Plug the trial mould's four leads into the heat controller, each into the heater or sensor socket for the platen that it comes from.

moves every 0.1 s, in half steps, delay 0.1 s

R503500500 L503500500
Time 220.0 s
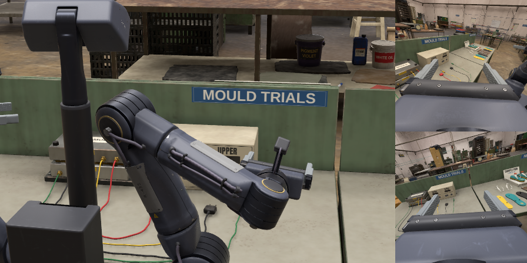C520 R540632564524507597596512476110e464602545 L386625630592507538539496408110e350615532

B503504502
B510513509
R499500502 B520526517
B528537525
L495502506 B533545529
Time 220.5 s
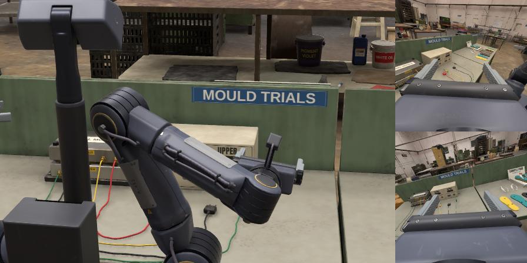C520 R534633572520507598597513479110e460601550 L379625634591507541542496409110e346615534

B534546531
B532544529
B528538526
B520528518
B511514509
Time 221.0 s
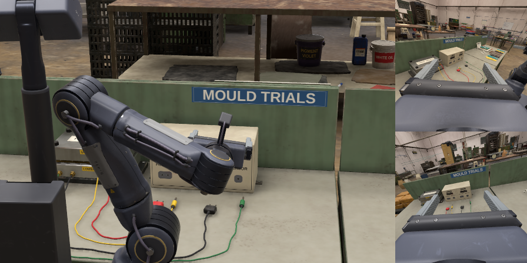C520 R509632602511507599599512489110e439602572 L348626647586507550550496414110e328615544

hold
hold
hold
hold
hold
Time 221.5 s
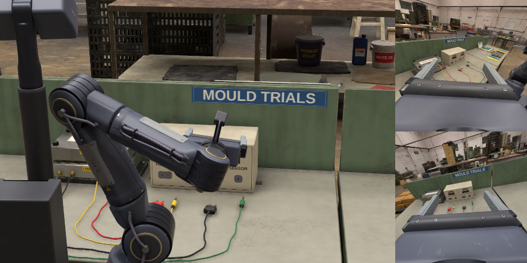C520 R508632604510507599599512490110e435602575 L346625648586507551551496414110e325615545

hold
hold
R506508505498500506500e502500494
R508518512497500513495e503498487
R514530520493498523500e510496477
R518538529491498532490e518494473
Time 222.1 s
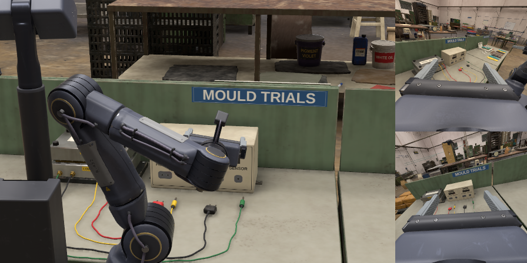C520 R508635606509509599598518489110e436601572 L346625648586507551551496414110e324615545

R521546534488498535500
R520550538487498536496
R521552540486498535500
R519554543484498537495
R516556546481496534500
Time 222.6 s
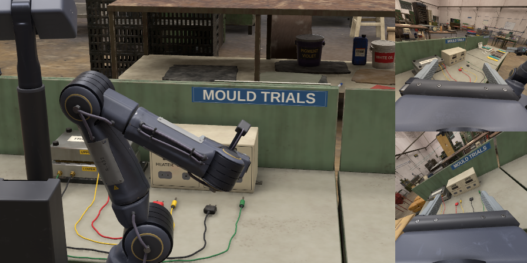C520 R513647615502522598588546488091e446598571 L346625648586507551551496414110e324615545

R512560547478496531494
R511564552475494529500
R508566555472494526494
R506568558469494523500
R503570561467494519494
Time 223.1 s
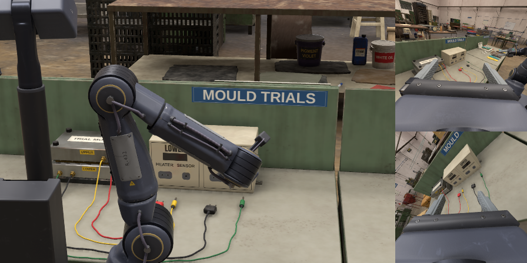C520 R516661627490539592575563481079e457595571 L346625648586507551551496414110e325615545

R501574567466492515500e564496505
R498574570462492510493e571498506
R497576571462492504500e578502504
R495574573463490497493
R494574577464490490500
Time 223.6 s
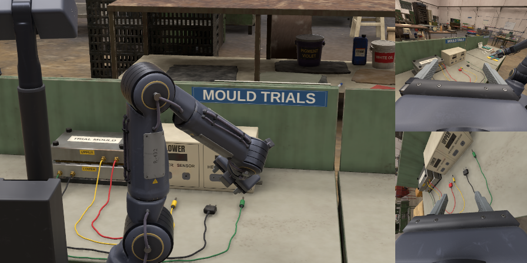C520 R515680644478563574569564466066e475594571 L346625648586507551551496414110e325615545

R494568577466490484495
R496546557479494484500
R500522534491496489500
R498510517497498492500
R498508514497498495500
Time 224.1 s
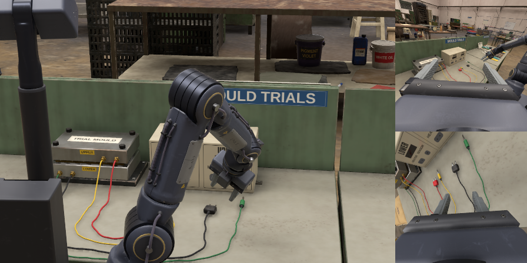C520 R514695660481581556577548458054e499600572 L347625648586507551551496414110e325615545

R498510514497498495500
R500510516495498493500
R498510514495498493500
R498510514497498495500
R500512516497498495500e517508514
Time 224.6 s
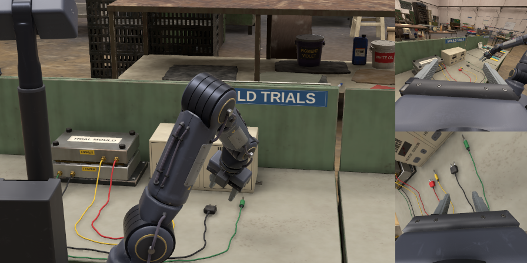C520 R513697665484583553580542458054e505602573 L347625648586507551551496414110e325615545

R500512516497498495500e507504522
R497510516497498495500e498498527
R497510516497498495500e491496529
R496510517497498492500e485496532
R497510519498498490500e484496531
